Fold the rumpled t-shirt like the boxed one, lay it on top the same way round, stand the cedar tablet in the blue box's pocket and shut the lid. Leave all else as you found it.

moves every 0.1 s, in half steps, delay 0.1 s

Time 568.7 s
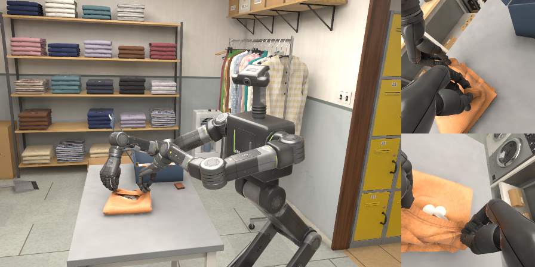C514 R405657601505599516474517405000t515541624i518553626m504550627r487547622l472549610e461629665 L442657603500600500599500484000t517444620i521429625m505460621r487447622l472445609e514608535

R501520513 L501522515
R501518513 L501520511
R501516511502500500500 L502516509
R500516508 L502514509
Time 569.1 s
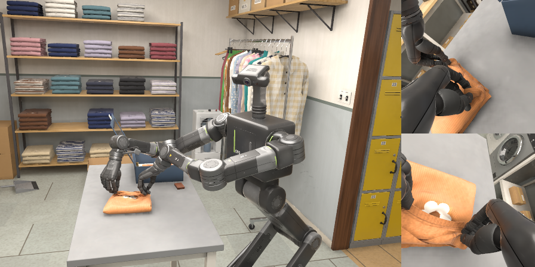C514 R405661603505598517473517405000t515541624i518553626m504550627r487547622l472549610e462631667 L442662606500600500599500484000t517444620i521430625m505460621r487447622l472445609e514611538

L502510507
R502504500
hold
hold
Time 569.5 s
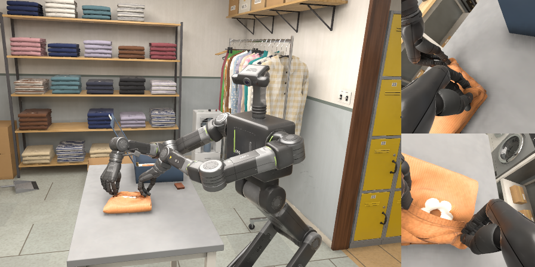C514 R404663605505598517473518405000t515541624i518553626m504550627r487547622l472549610e462631668 L442664607500600500599500484000t517444620i521430625m505460621r487447622l472445609e514612539

hold
hold
hold
L503498497
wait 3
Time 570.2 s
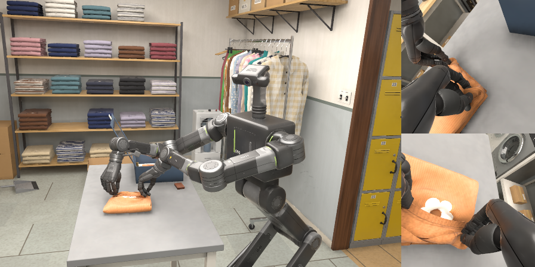C514 R404664605505598517473518405000t515541624i518553626m504550627r487547622l472549610e462632668 L442664607500600500599500484000t517444620i521429625m505460621r487447622l472445609e514612539

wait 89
R503488497498500500500 L503488495
R504478491 L504478491
R504470484498498501500 L503472486
R504470483498498501500 L504472484
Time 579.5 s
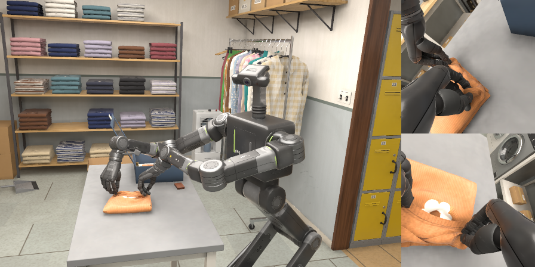C514 R405661604505598516474517405000t515541624i518553626m504550627r487547622l472549610e462631667 L442662606500600500599500484000t517444620i521429625m505460621r487447622l472445609e514611538

R504470483496498501500 L505470481
R505468481496498501500 L505468479
R505468479496498501500 L505468479
R508468477496498501500 L505468479
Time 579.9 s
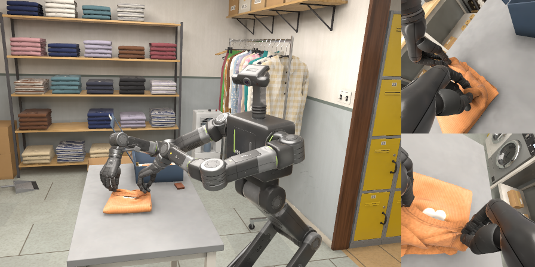C514 R405656600504599514475515404000t515541624i518553626m504550627r487547622l472549610e461630665 L442656603500600500599500484000t517444620i521429625m505460621r487447622l472445609e514609535

R506468477495498503500 L504468476500498500500
R507466473495498503500 L505466472e503478478
R507466473496498501500 L507466471e503476478
R507466471496498501500 L508466469e507468473
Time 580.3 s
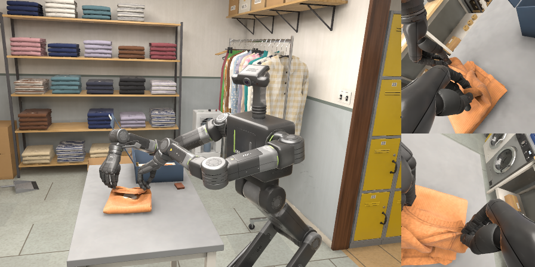C514 R406650595503599511476511404000t515541624i518553626m504550627r487547622l472549610e460628663 L443651598500600500599500485000t517444620i521429625m505460621r487447622l472445609e515606531

R508464467498498501500 L508466467e507470473
R509466463 L507466463e509474471
R508464459500498500500 L508466459
R509462455 L509462455
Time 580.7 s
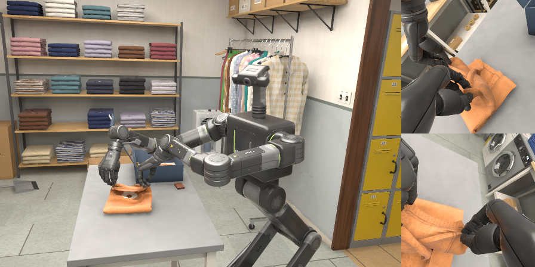C514 R407644589502599510477510403000t515541624i518553626m504550627r487547622l472549610e458626658 L444645591500600500599500485000t517444620i521429625m505460621r487447622l472445609e517601525

R512464453500498500500 L512464453
R512466451500498500500 L512466453
R510468453 L512468453
R510470453498498501500 L510470453
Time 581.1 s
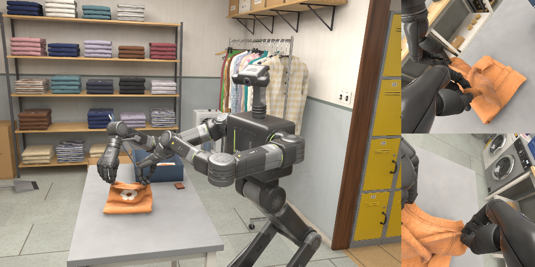C514 R408638580503600510478510403000t515541624i518553626m504550627r487547622l472549610e457621651 L445638582500600500599500485000t517444620i521429625m505460621r487447622l472445609e520598519

R509474455 L510474453
R511476455498498501500 L510476453
R512478453 L512478453
R512480451500498500500 L512480451e524488469
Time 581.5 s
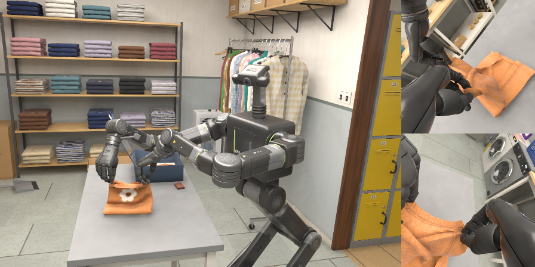C514 R409633571502600508480509403000t515541624i518553626m504550627r487547622l472549610e456618644 L447634574500600500599500485000t517444620i521429625m505460621r487447622l472445609e524596512

R510480451500498500500 L512482451e521488472
R509482455 L510484453e521490474
R508486461500498502500 L510486461
R508488469 L507486471
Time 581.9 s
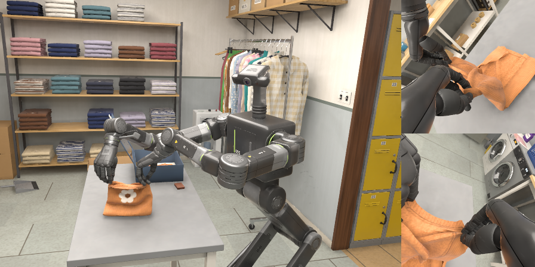C514 R411630562502600509480509402000t515541624i518553626m504550627r487547622l472549610e456614636 L448631565500600500599500485000t517444620i521429625m505460621r487447622l472445609e528594507

R506490483498498501500 L506492483
R505496497 L503498497
R501504515 L499504514
R497510528 L497510530
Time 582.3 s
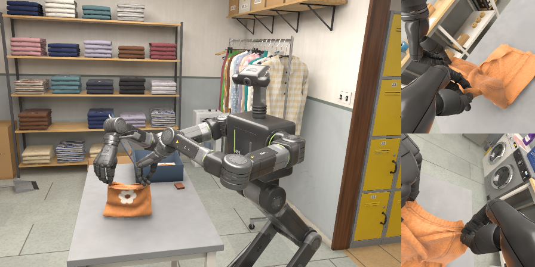C514 R411629559501600508482508402000t515541624i518553626m504550627r487547622l472549610e457612633 L449630562500600500599500485000t517444620i521429625m505460621r487447622l472445609e530593504

R496516542500502498500 L496516540
R494516548 L494518548
R494520550 L494520548
R495520546502500500500 L494520548
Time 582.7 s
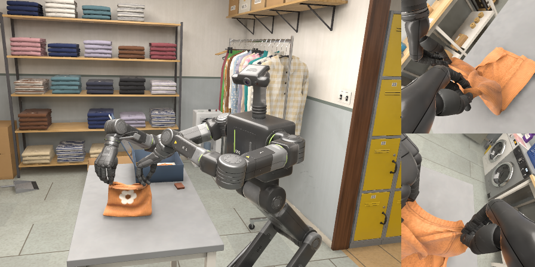C514 R410633567502600508481508402000t515541624i518553626m504550627r487547622l472549610e456616639 L447633570500600500599500485000t517444620i521429625m505460621r487447622l472445609e527595508

R496524542 L496524542
R497524538502502500500 L497524538
R497528536 L497528536
R498528534 L497528536
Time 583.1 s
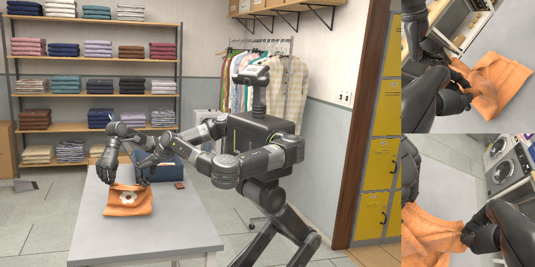C514 R409638575502600509480509402000t515541624i518553626m504550627r487547622l472549610e456620645 L446638578501600500599499485000t517444620i521429625m505460621r487447622l472445609e523597514

R498530534 L498532534e486512523
R498532533500502500500 L498532533
R499534531 L497532528
R497532528502502500500 L499532529
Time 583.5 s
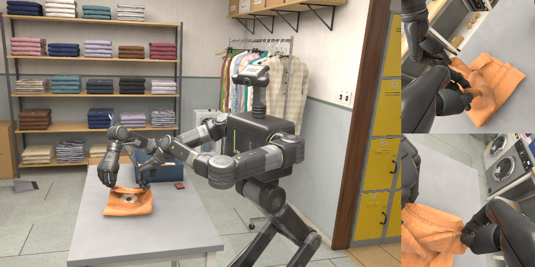C514 R408644582502600509479509403000t515541624i518553626m504550627r487547622l472549610e458624651 L445645584500600500599500485000t517444620i521429625m505460621r487447622l472445609e520600519

R498530524 L498532524
R499528522 L499530522
R499528520 L500528518
R500526518500502500500 L500526518
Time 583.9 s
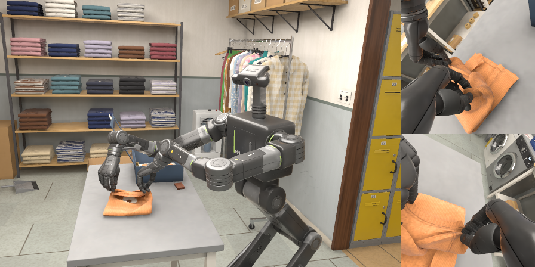C514 R407651587502600509479510403000t515541624i518553626m504550627r487547622l472549610e459628656 L444651589500600500599500485000t517444620i521430625m505460621r487447622l472445609e518604523

R500526516 L500526518
R500526516 L500526516
R500524516 L501526515
R501524515 L501524515
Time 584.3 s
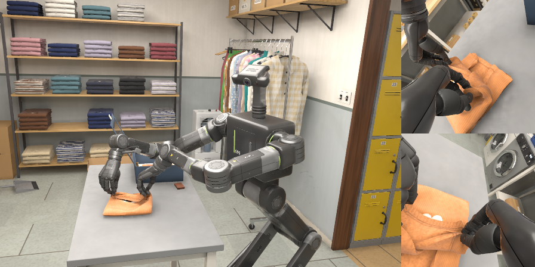C514 R406656590502600509478510403000t515541624i518553626m504550627r487547622l472549610e461630659 L444656593500600500599500485000t517444620i521430625m505460621r487447622l472445609e517607526

R501522513 L501522513
R501522511 L501520511
R502520509500502500500 L502522509
R502518509 L500520508
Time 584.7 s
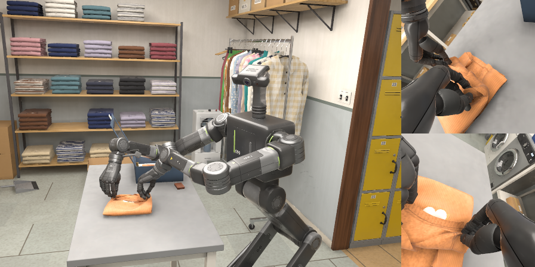C514 R406661592502600509478510403000t515541624i518553626m504550627r487547622l472549610e462632661 L443661595500600500599500485000t517444620i521430625m505460621r487447622l472445609e517610528

R501512504
L501504502
hold
hold
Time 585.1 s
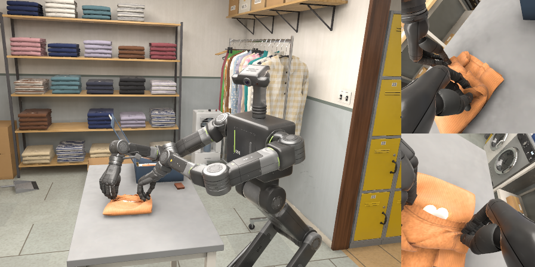C514 R406663593502600509477509403000t515541624i518553626m504550627r487547622l472549610e463633662 L443664596500600500599500485000t517444620i521430625m505460621r487447622l472445609e517611530

R504498501
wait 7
R502498500
hold
hold
Re494488507
Re487474519
R502496500502500500500e483460529
